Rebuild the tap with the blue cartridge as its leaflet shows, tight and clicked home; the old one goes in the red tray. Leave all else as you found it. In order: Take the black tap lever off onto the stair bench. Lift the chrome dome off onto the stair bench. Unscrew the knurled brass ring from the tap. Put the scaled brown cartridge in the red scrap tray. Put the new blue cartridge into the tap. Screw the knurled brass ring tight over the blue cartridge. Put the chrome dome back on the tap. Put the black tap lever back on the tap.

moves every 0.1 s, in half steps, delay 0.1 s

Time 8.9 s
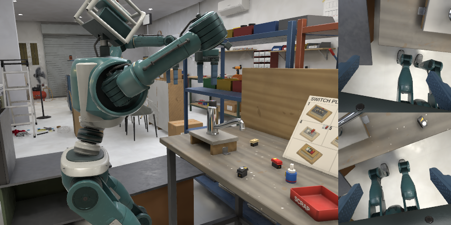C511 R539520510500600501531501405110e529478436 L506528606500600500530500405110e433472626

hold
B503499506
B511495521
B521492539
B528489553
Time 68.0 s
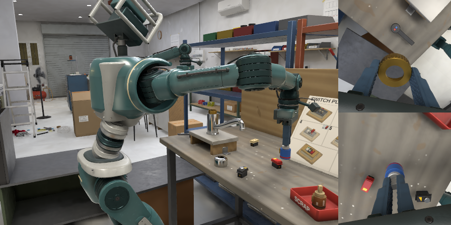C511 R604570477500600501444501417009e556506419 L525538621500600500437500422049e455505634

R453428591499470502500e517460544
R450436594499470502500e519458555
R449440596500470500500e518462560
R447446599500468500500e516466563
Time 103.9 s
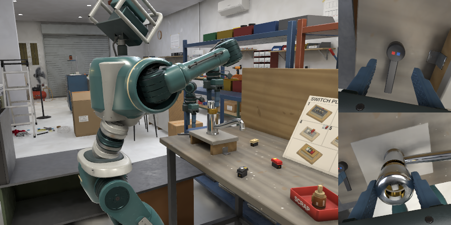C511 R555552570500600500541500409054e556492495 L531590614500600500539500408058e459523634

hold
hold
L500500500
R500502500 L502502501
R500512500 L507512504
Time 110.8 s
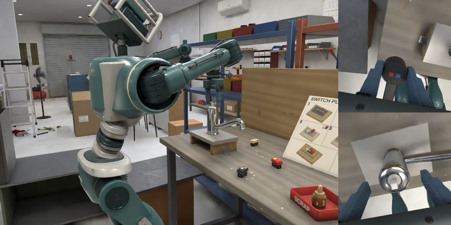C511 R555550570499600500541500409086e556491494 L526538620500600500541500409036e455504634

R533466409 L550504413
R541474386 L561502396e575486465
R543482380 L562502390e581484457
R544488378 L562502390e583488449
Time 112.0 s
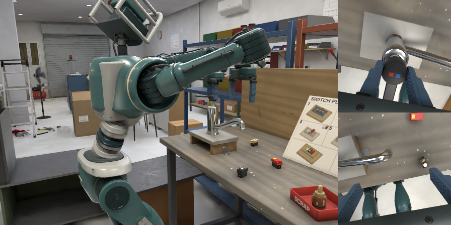C511 R575538514499600501541501409110e561489440 L555546570501600500541500409036e492502610

L500504500
hold
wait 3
L497498498
L497496498
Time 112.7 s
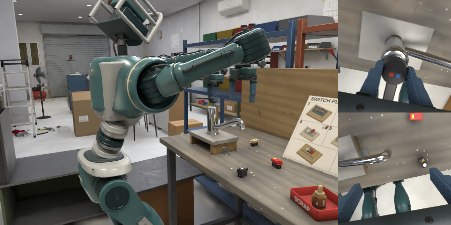C511 R575538514499600500541500409110e561489441 L555548570501600500541500409036e492503610

hold
hold
hold
L500504500
L500510500499500502500
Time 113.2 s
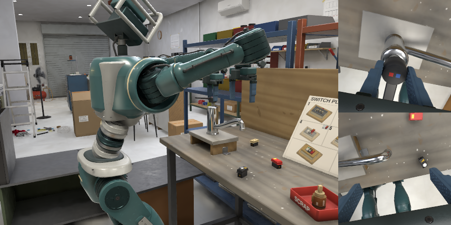C511 R575538514499600500541500409110e561489441 L554547569501600500541500409036e492503611

L500514500
L500514500
L500514500
L500514500
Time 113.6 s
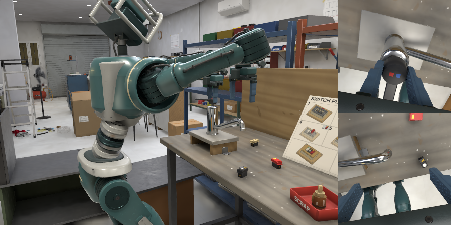C511 R575538514499600500541500409110e561489441 L555550569500600499541500409036e492504611

L500510500
hold
hold
L500508500
L500514500
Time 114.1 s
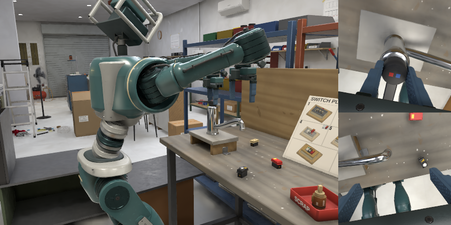C511 R575538514500600500541500409110e561489441 L555551569500600500541500409036e492505611

L500520500
L500526500
L500528500
L500528500
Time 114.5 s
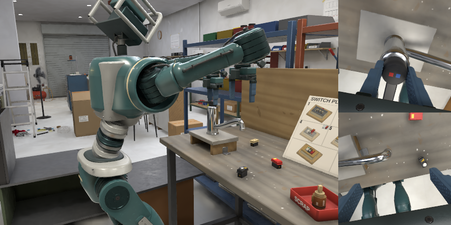C511 R575538514500600500541500409110e561489441 L555552569500600500541500409036e492505611

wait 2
L500514500
L500502500
L500498500
L500496500
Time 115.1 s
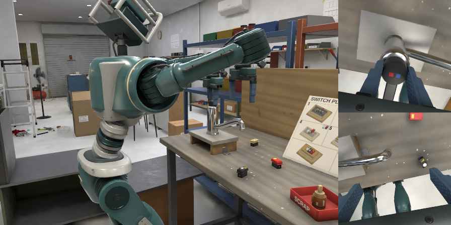C511 R575538514499600500541500409110e561489441 L555552569500600500541500409036e492505611

hold
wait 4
L500498500499500502522
L500500500
L500502500
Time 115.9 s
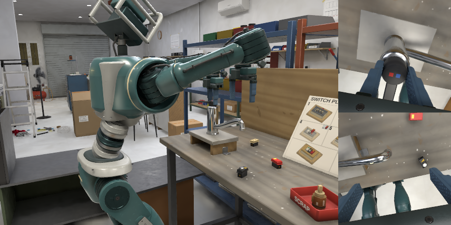C511 R575538514499600500541500409110e561489441 L555551569500600500541500409040e492505611

L500502500
L500494500500500500500
L500484500500500500540
L498470499500500500540
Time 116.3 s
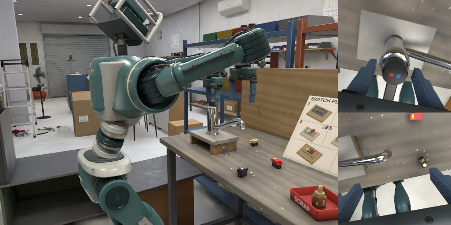C511 R575538514499600500541500409110e561489441 L555551570500600500541500409058e492505611

L499460502500500500540e495474497
L490456515500500500534
L480460535
L463470564
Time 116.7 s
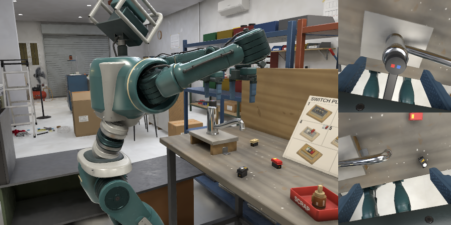C511 R575538514499600500541500409110e561489441 L554543571500600500541500409094e491501611

L448480590
L441490605
L440496607e418504559
L438500605
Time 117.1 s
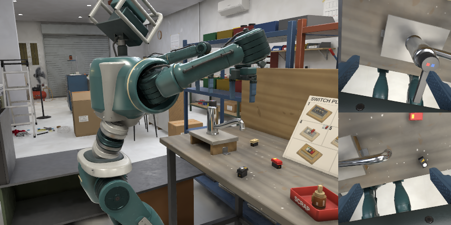C511 R575538514499600500541500409110e561489441 L544539588500600500541500409110e479501622

L438500605
L441500602
L447498592
L461496570
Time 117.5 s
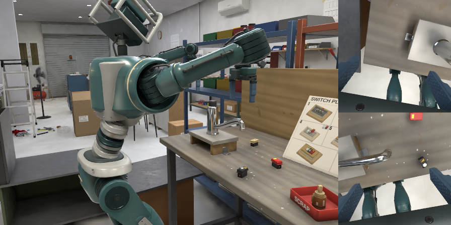C511 R575538514499600500541500409110e561489441 L531538610500600499541500409110e462503632

L475496546
L489498521
L496500507
hold
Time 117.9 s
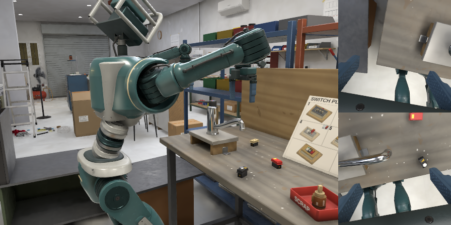C511 R575538514499600500541500409110e561489441 L525538621500600500541500409110e455504634

hold
hold
hold
hold
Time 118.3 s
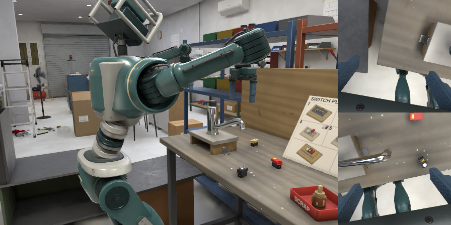C511 R575538514499600500541500409110e561489441 L525538621500600500541500409110e455504634

hold
hold
hold
hold
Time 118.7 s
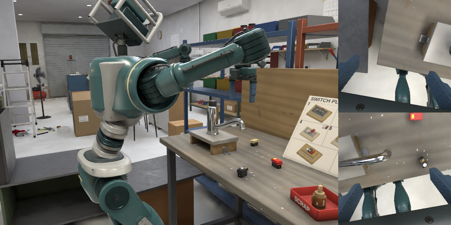C511 R575538514499600500541500409110e561489441 L525538621500600500541500409110e455504634

done
